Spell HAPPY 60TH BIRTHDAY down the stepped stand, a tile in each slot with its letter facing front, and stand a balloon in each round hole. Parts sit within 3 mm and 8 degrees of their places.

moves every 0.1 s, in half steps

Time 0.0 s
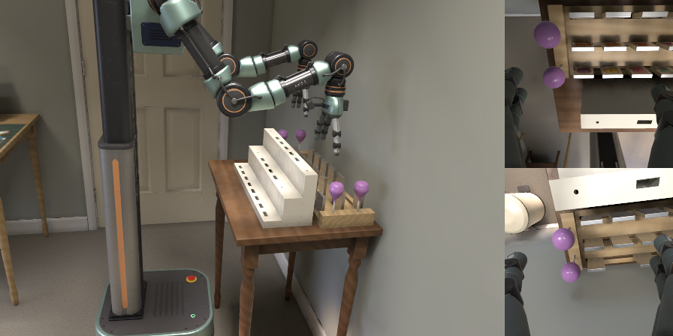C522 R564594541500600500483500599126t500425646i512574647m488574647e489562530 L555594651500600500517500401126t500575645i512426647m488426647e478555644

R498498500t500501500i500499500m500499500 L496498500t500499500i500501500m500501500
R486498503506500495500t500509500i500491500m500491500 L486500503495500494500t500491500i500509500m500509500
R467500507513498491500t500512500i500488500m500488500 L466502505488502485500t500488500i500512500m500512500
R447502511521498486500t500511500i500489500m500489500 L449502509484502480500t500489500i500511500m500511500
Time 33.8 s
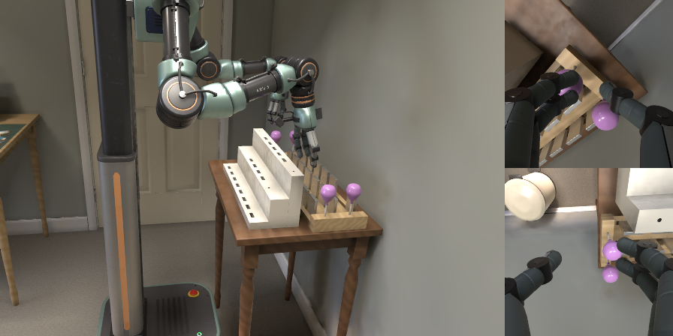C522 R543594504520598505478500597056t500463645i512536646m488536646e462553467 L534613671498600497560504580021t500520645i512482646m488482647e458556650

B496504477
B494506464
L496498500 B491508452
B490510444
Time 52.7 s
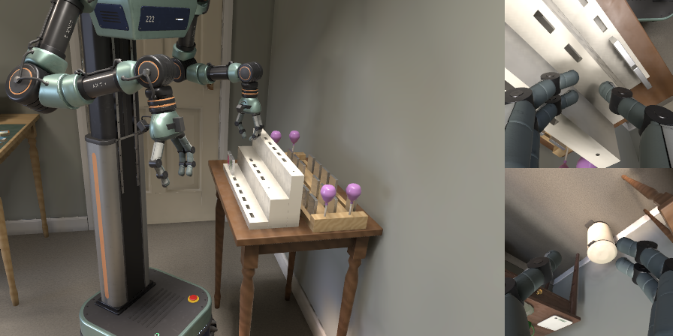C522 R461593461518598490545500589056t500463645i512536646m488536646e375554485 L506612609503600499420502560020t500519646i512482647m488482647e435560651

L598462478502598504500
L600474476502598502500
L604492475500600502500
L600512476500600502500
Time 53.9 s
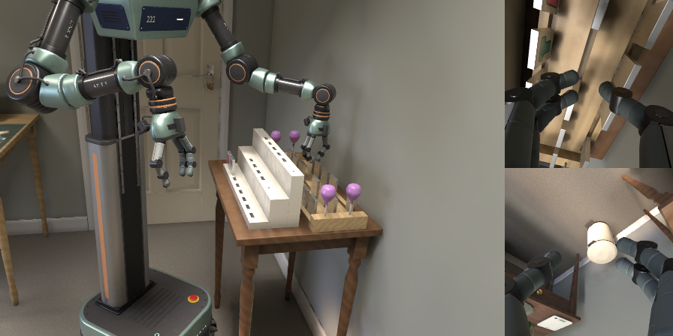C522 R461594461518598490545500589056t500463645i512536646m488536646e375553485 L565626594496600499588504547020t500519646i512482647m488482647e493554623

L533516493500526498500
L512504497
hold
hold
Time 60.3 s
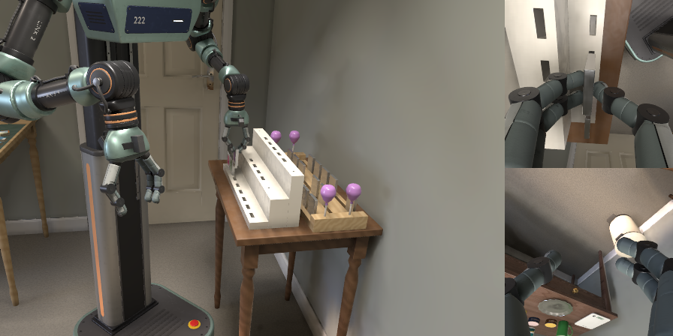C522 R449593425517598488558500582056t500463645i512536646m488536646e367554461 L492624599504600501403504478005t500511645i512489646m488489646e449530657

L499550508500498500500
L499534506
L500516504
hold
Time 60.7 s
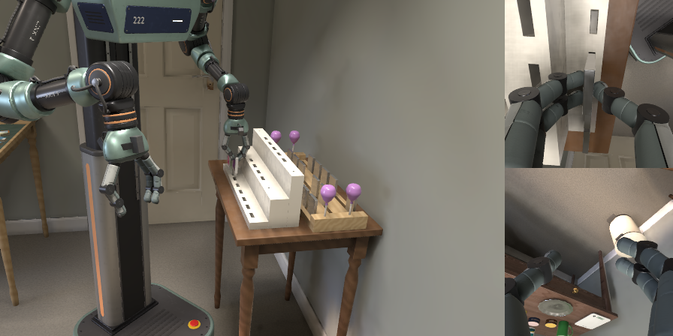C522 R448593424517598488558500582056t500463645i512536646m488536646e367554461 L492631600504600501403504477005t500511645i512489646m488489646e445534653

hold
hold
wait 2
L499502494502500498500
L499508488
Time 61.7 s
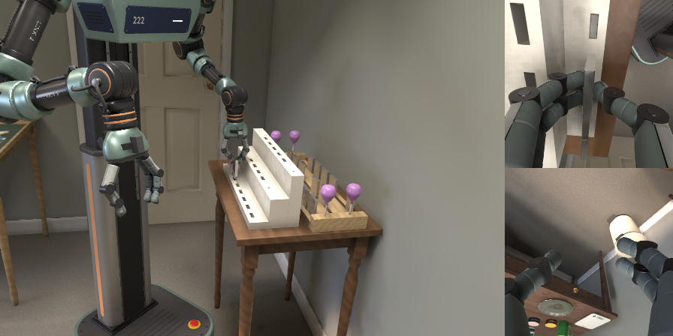C522 R448593424517598488558500582056t500463645i512536646m488536646e367554461 L492633598505600502403505477005t500511645i512489646m488489646e441538648

L500508500
L500508502
L498510502
L498510500
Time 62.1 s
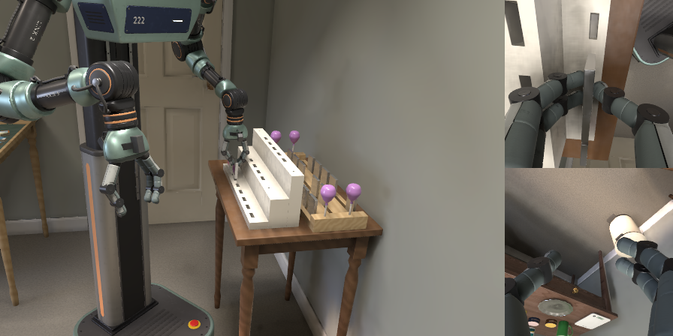C522 R448593424517598488558500582056t500463645i512536646m488536646e367554461 L492636598505600502403505477005t500511645i512489646m488489646e440539646

hold
hold
hold
L500506502t500495498i500504499m500504499
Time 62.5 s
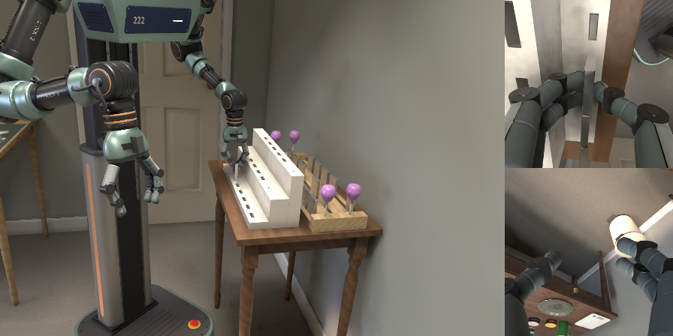C522 R448593424517598488558500582056t500463645i512536646m488536646e367554461 L492637598505600502403505477005t500511645i512489646m488489646e440540646

L500514502t500501500i500501500m500501500
L498510500t500502500i500499500m500499500
Lt500503500i500497500m500497500
Lt500503500i500496500m500496500
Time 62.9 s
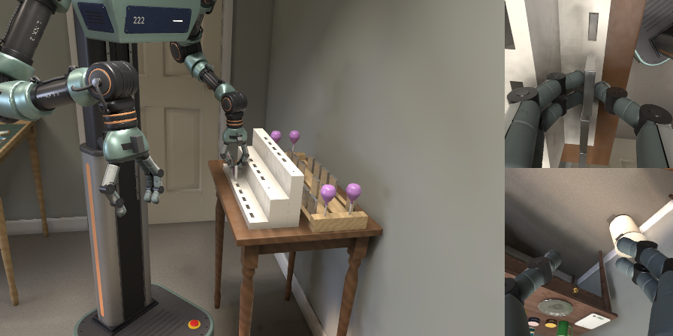C522 R448593424517598488558500582056t500463645i512536646m488536646e367554461 L492638598505600502403506477009t500514645i512487647m488487647e439541645

L498496500
L498482500t500502500
L500462500500506500500t500504500i500497500m500497500
L506436499500526502500
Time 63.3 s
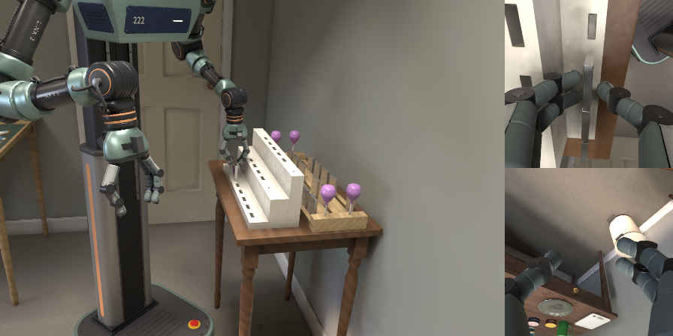C522 R448593424517598488558500582056t500463645i512536646m488536646e367554461 L492633598505600502402505481017t500518645i512484647m488483647e440539647

L518416500502552502500
L540416496502574504500
L561426492502588504500i500499500
L581438490502594504500
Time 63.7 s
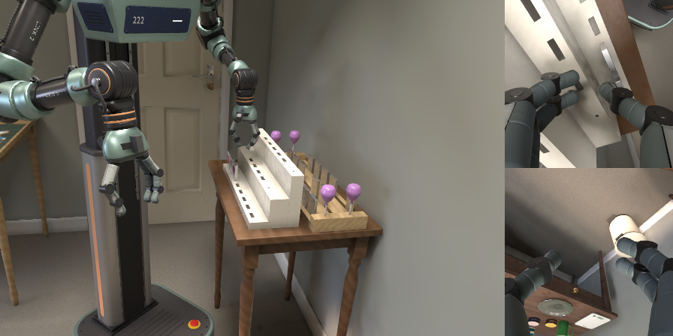C522 R448593425517598488558500582056t500463645i512536646m488536646e367554461 L500617597504600501404504529020t500519645i512482647m488482647e461527660

L590450491503592506500
L594458492502590504500
L592468497500590502500
L589484507500588502500
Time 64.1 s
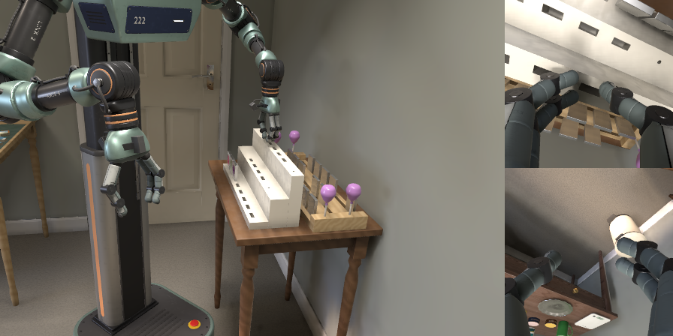C522 R449593424517598488558500582056t500463645i512536646m488536646e367554461 L523608596502600501453500588020t500519645i512482647m488482647e490515661

L582498516500582502500
L575512523500576502500
L569524527500574502500
L565532528500572502500
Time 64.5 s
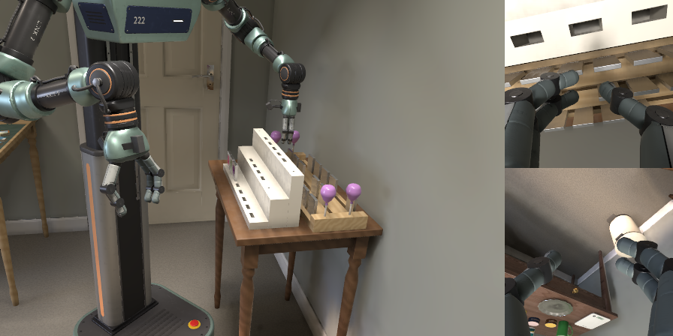C522 R449593425517598488558500582056t500463645i512536646m488536646e367553461 L540611601499600500508500600020t500519645i512482647m488482647e493520657

L565534530498574500500
L563534530498574500500
L566536532500578500500
L563534530500576500500
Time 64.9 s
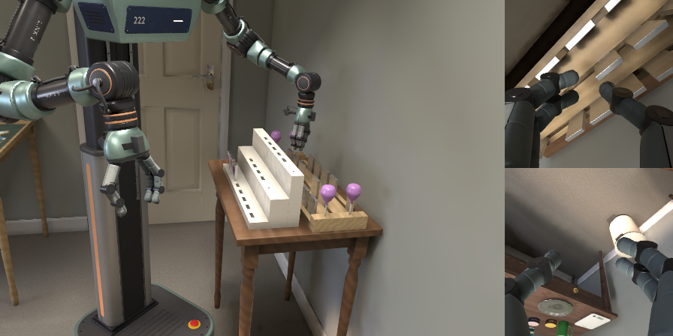C522 R449593424517598488558500582056t500463645i512536646m488536646e367554461 L554619607498600499559502581020t500519645i512482647m488482647e492532649

L564534532498576500500
L566536532498576500500
L566534532498576498500
L559530528498564498500
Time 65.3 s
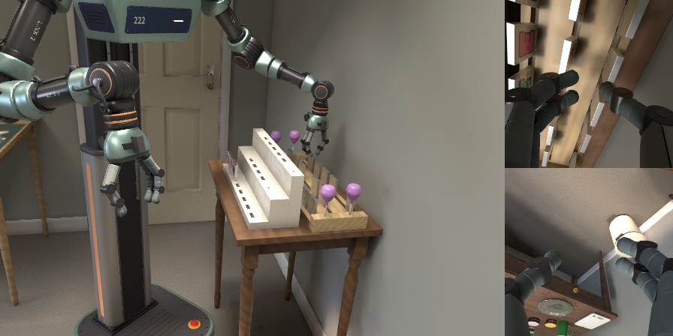C522 R449593424517598488558500582056t500463645i512536646m488536646e367554461 L567626613496600499590504544020t500519645i512482647m488482647e498541637

L551526525500546498500
L532516517502526498500
hold
L500498502
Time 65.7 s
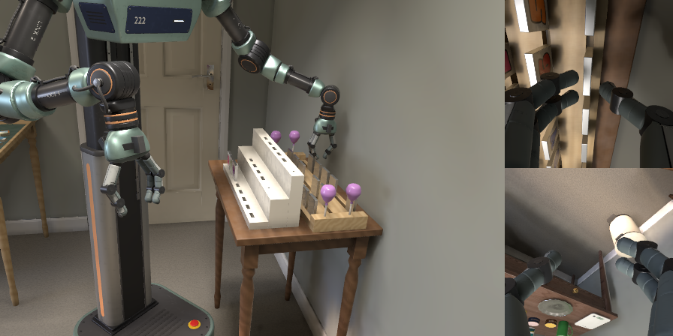C522 R449593424517598488558500582056t500463645i512536646m488536646e367553461 L575631616496600499597504522020t500519645i512482647m488482647e503543630

L496498500500500500500
hold
hold
L498516500500498498500
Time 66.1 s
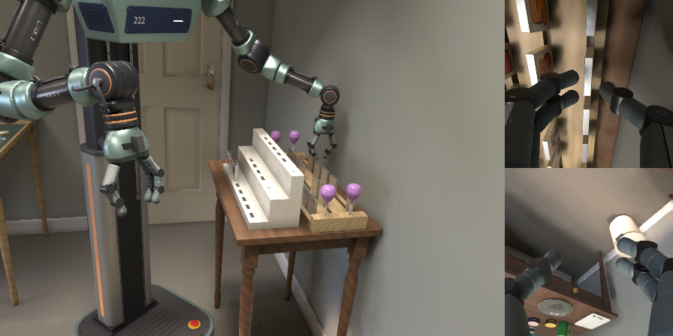C522 R449593425517598488558500582056t500463645i512536646m488536646e367553461 L575631616496600499597504522020t500519645i512482647m488482647e504543629

L496534498500496498500t500496500i500505500m500505500
L494538499t500495500
L498528500t500495500i500506500m500505500
L496516500t500495500i500506500m500506500
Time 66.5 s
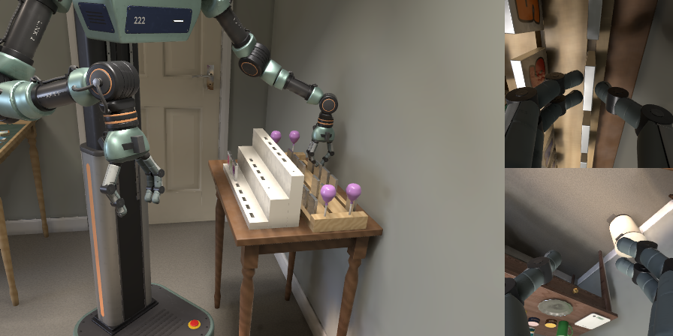C522 R449593424517598488558500582056t500463645i512536646m488536646e367553461 L574639616497600499597504524010t500515645i512487647m488487647e504545624

L498504500t500495500i500506500m500506500
Lt500495500i500506500m500506500
Lt500497499i500502499m500502499
Lt500493496i500505497m500505497
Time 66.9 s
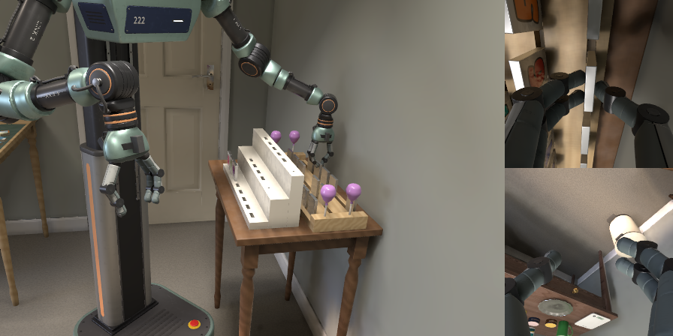C522 R448593424517598488558500582056t500463645i512536646m488536646e367553461 L574639616497600499597503524007t500513646i512489647m488489648e504545624

L498496500t500489495i500508496m500508496
L500476500t500489495
L500452502500496500500i500509496m500509496
L498424502500472500500
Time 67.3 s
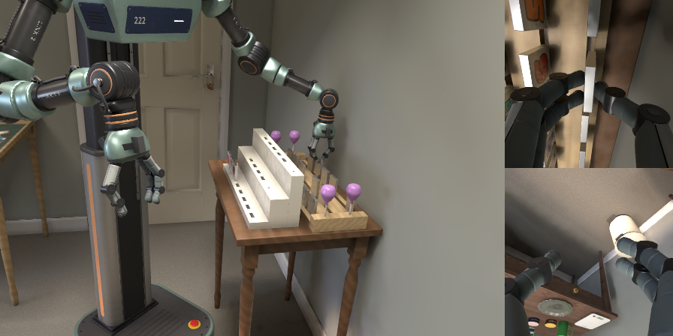C522 R449593424517598488558500582056t500463645i512536646m488536646e367553461 L574632616497600499596503528005t500512645i512490647m488490647e503544628

L494402501500444500500
L485398489500432500500
L473402477498428500500
L458420462498430500500
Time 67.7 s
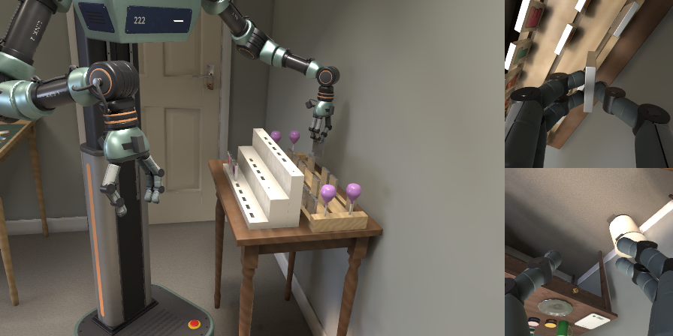C522 R449593425517598488558500582056t500463645i512536646m488536646e367553461 L570611613499600498571502570005t500512645i512490647m488490647e501532643

L444438447498430502500
L435448438498430502500
L433456436498432502500
L429460435498430500500
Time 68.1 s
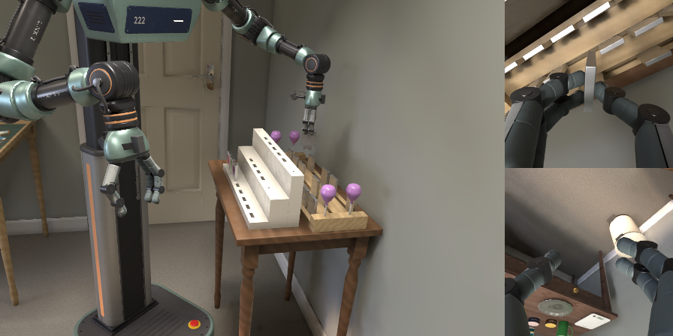C522 R449593424517598488558500582056t500463645i512536646m488536646e367554461 L557601600500600497527503596005t500512645i512490647m488490647e501520652

L429462435498428500500
L425462433498426500500
L423464433498426502500
L415472434498424502500
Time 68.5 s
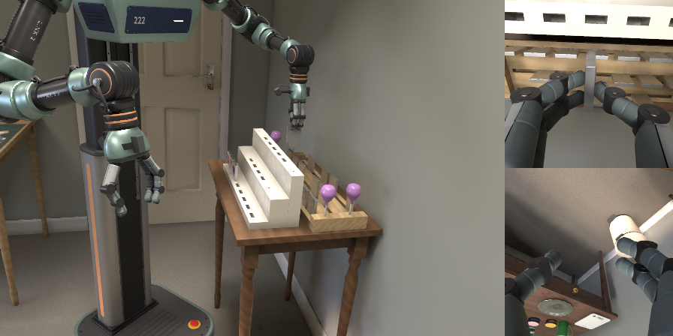C522 R449593424517598488558500582056t500463645i512536646m488536646e367554461 L543594587501600497479504598005t500512645i512490647m488490647e499519654

L409482439498422500500
L406496449500424500500
L402510462500424500500
L401524480500426500500
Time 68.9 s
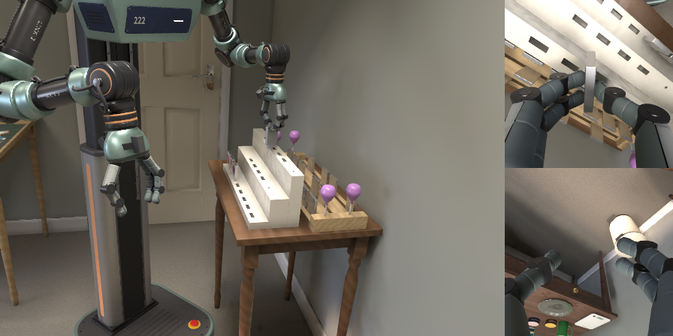C522 R449593424517598488558500582056t500463645i512536646m488536646e367554461 L520594575504600497425505566005t500512645i512490647m488490647e481541646

L404540504500426500500
L407554519500426500500
L414562529500426500500
L429570529500426500500
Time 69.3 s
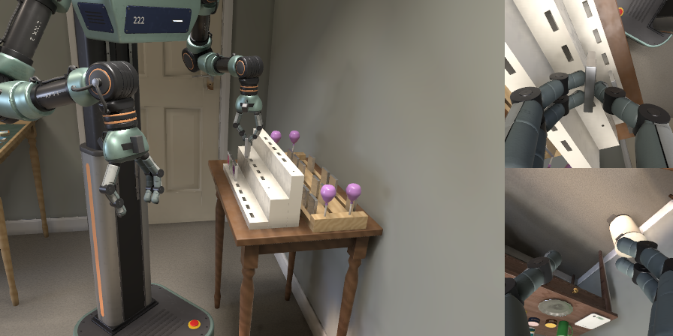C522 R448593424517598488558500582056t500463645i512536646m488536646e367554461 L501606579504600500401504515005t500512645i512490647m488490647e451547641

L449586529500426500500
L468592525500436500500
L488586519500464500500
L499570512
